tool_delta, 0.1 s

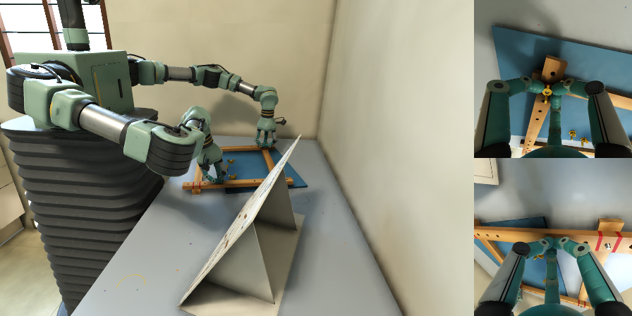R -59 456 838, 28 95 14, -83 17 53, 0, tips 0 -7 146, 3 3 145, -7 1 146. L 144 464 1187, 0 100 0, 78 0 -63, 11, tips 0 7 132, 17 -14 132, -11 -1 132. Base. Camera 500, 1 41 91, 100 -1 0

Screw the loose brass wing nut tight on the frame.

R502500502500501500532t500523484i473484476m531485475 L501498503500500535489t500488490i485514488m521505484 B500500500
